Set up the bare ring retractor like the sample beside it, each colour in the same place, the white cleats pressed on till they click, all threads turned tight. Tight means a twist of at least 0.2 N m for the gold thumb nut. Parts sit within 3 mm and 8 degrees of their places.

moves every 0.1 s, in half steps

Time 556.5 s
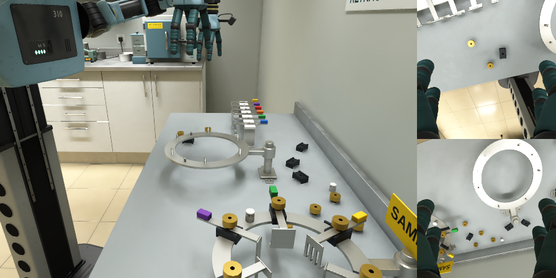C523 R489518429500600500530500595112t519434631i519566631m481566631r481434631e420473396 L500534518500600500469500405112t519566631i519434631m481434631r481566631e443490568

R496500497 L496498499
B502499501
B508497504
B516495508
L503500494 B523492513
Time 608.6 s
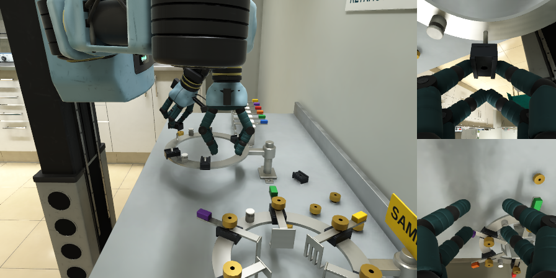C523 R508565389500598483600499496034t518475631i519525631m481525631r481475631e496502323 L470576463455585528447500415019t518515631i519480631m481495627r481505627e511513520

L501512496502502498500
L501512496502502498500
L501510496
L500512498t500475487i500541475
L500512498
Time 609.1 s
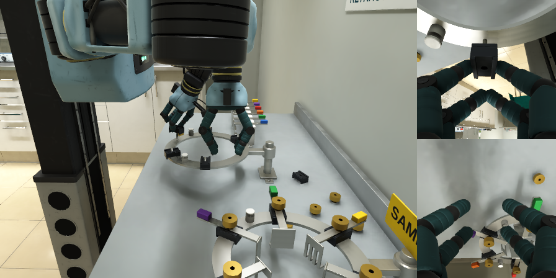C523 R508565388500598483600499496034t518475631i519525631m481525631r481475631e496502323 L470579462456585530446502416019t518515631i519480631m481495627r481505627e512515518

L498512500
L498512500
L498512502
L498512502
L498512502
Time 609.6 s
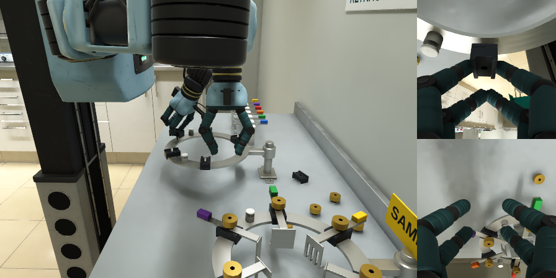C523 R508565388500598483600499496034t518475631i519525631m481525631r481475631e496502323 L470582462456585530446502416019t518515631i519480631m481495627r481505627e512516517

L498512500
L498514500
L498514500
L498512502
L498512502
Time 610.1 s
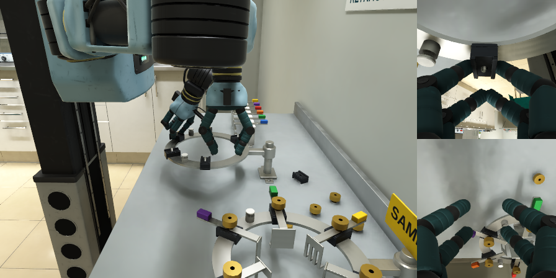C523 R508565388500598483600499496034t518475631i519525631m481525631r481475631e496502323 L470585462456585530446502416019t518515631i519480631m481495627r481505627e512518517

L498512502
L498512500
hold
L498500500
hold
hold
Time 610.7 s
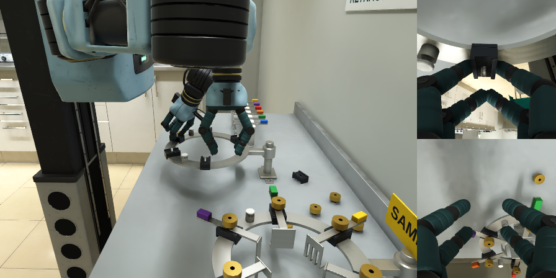C523 R508565388500598483600499496034t518475631i519525631m481525631r481475631e496502323 L470586462456585530446502416019t518515631i519480631m481495627r481505627e512518517

hold
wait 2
R519504511500520500500t500495500i500505500m500506500r500494500 Lt501481492i500533483m500518489r500482489
R539510522500544500500t500492500i500508500m500508500r500491500 Lt500493498i500512496m500506497r500493497
R566518533500578500500 L498498502t500501500i500499500m500499500r500501500
R583522542500602500500i500505500 L500494500t500503500i500497500m500497500r500503500
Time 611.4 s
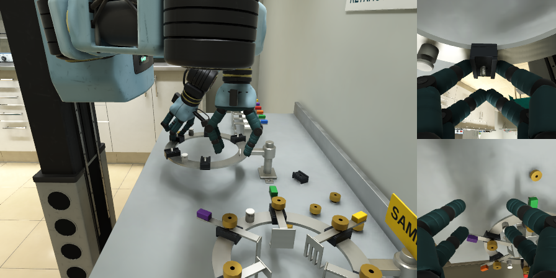C523 R514567391496598483596500473047t518468631i519531631m481531631r481469631e499503327 L470586462456585530446502416021t518516631i519478632m481494627r481506627e511518517

R589522545500620498500 L510478497t500505500i500496500m500496500r500505500
R587522542502628498500 L527462498500498500500t500509499i500493499m500487502r500513502
R581520540503632496500e525512538 L558448516497482494500t500508500i500495499m500486503r500514503
R578520537503632496500 L588444536492464485500t500504500i500500499m500487503r500513503
R574518537500632498500 L609444558487442476500i500502500m500492502
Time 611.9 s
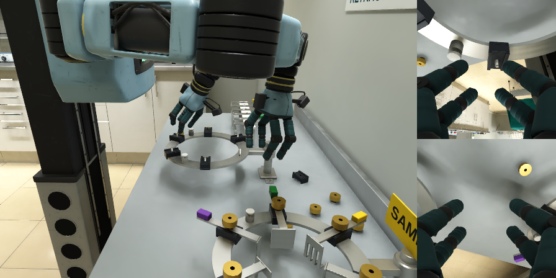C523 R532572401484598494535500406050t518467631i519533631m481533631r481467631e506507337 L480578464457587524454502411037t518526631i519472631m481480630r481520630e508512525

R571520538500632498500 L618446569488428468500r500505501
R569520538500632498500 L617448573491424466500m500497501
R568520536500632498500 L612450568495428467500i500501500
R566520535502632498500 L595458556498444473500
R564524535502632498500 L573470542500462484500
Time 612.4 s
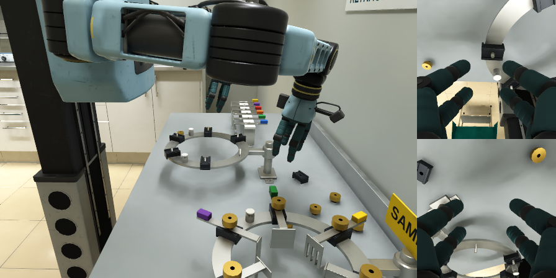C523 R548576410486598510440499420050t518467631i519533631m481533631r481467631e509511344 L505567478472596498504500400034t518525631i519475631m481475631r481524631e487505547

R563526539501632496500 L543482524
R563528543500632498500 L519492511
R558530546500632498500
R553534552502632498500 L498500500500500498500
R546542559501632496500
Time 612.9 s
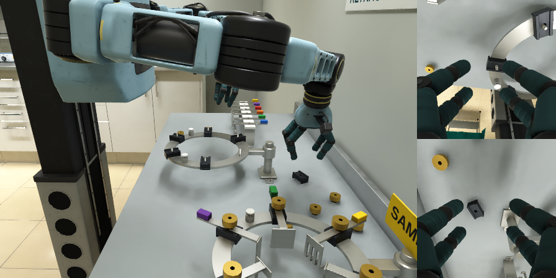C523 R562583420501599517400499507050t518467631i519533631m481533631r481467631e512514353 L511565481476597497513500401034t518525631i519475631m481475631r481524631e485504548

R537550568501632496500e515518583
R526560574500630498500e511522596
R520566575503624496500
R513568562503600496500
R510560544501572496500
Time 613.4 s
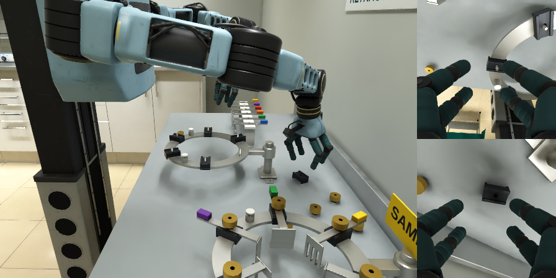C523 R569596435514599509446500584050t518467631i519533631m481533631r481466631e514520372 L510565481476597497513500401034t518525631i519475631m481475631r481524631e485504548

R503540523500540498500
hold
hold
R498500498
hold
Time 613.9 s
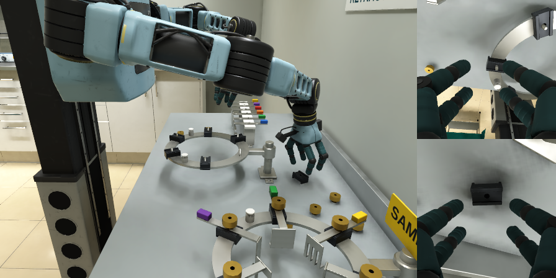C523 R569601438516598506462500592050t518467631i519533631m481533631r481466631e513523379 L510565481476597497513500401034t518525631i519475631m481475631r481524631e485504548

hold
R498508500500498500500
R500520502500494500500
R502530502
R502532500
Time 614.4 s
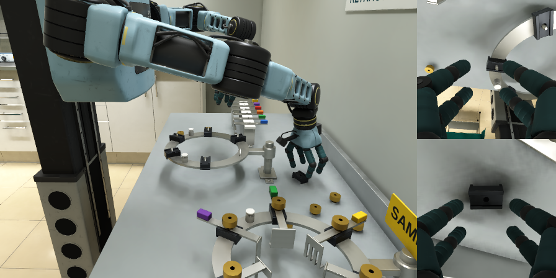C523 R570605438516598507459500591050t518467631i519533631m481533631r481466631e512525381 L510565481476597497513500401034t518525631i519475631m481475631r481524631e485504548

R502530500
R500526500t500506500i500494500m500494500r500506500
R500518498t500512500i500488500m500488500r500512500
R500510498i500488500
Rt500503499i500495499m500494499r500505500
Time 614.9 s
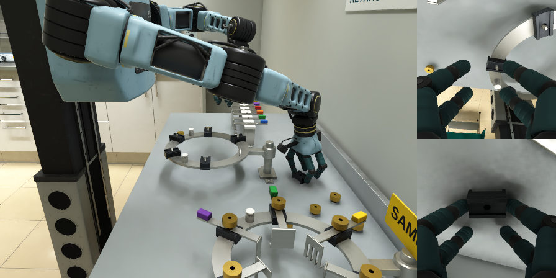C523 R571610439516598507459500591037t518474632i519528632m481523632r481476631e510528385 L510565481476597497513500401034t518525631i519475631m481475631r481524631e485504548

Rt500511496i500481494m500484494r500516495
Rt500521491i500467485m500472486r500528487
Rt500525489i500462481m500468482r500532483
Rm500479488r500521488
Rt500528489i500459480m500483491r500517491
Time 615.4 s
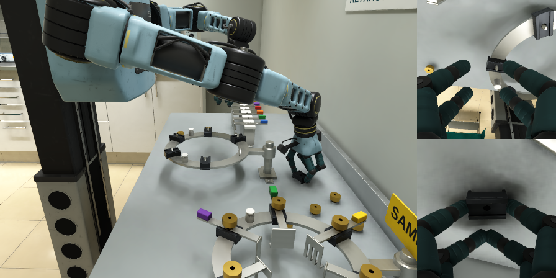C523 R571610439516598507459500591034t518476630i519526631m481505624r481494624e510528385 L510565481476597497513500401034t518525631i519475631m481475631r481524631e485504548

Ri500459479
R496498497
hold
hold
R496498497
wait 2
R493476495
R489452494500498500500
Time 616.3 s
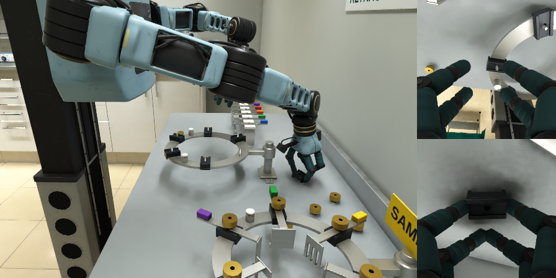C523 R570608438516598507459500591034t518476630i519526631m481505625r481494625e511527384 L510565481476597496513500401034t518525631i519475631m481475631r481524631e485504548

R481418491500490500500
R471394490502482500500
R457378488500472500500
R443374490500464500500
R422386491500460502500
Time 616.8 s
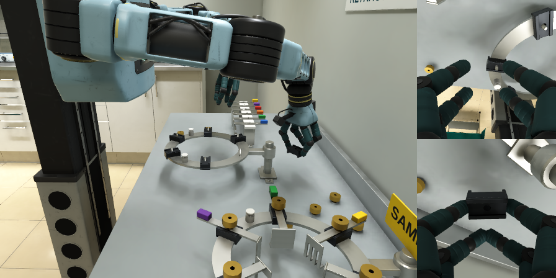C523 R562585437516598510444501583034t518476630i519526631m481505625r481494625e515515369 L510565481476597496513499401034t518525631i519475631m481475631r481524631e485504548

R402404494500456502500
R383436498500456502500
R369466500500456502500
R365492501500460502500
R368506502500466502500e495496479
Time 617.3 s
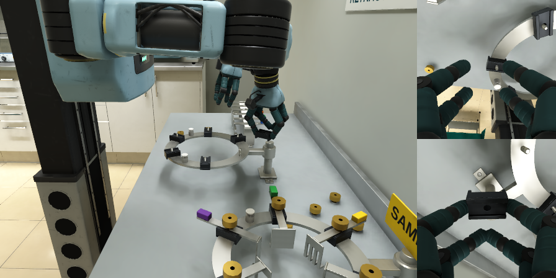C523 R537575437512598514421501561034t518476630i519526631m481505625r481494625e514508356 L510565481476597496513499401034t518525631i519475631m481475631r481524631e485504549

R391514503500476502500e497496490
R419516503500484502500e499502496
R453512502
R478506499
R492502499500498502500
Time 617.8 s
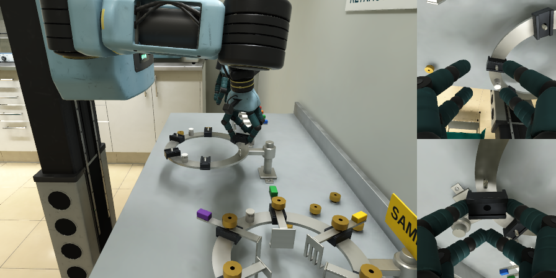C523 R524578437510598515416501554034t518476630i519526631m481505625r481494625e513508354 L510565481476597496513500401034t518525631i519475631m481475631r481524631e485503548

hold
hold
R496498497
R497502495500500502500
R497506494
R497510492497502504500
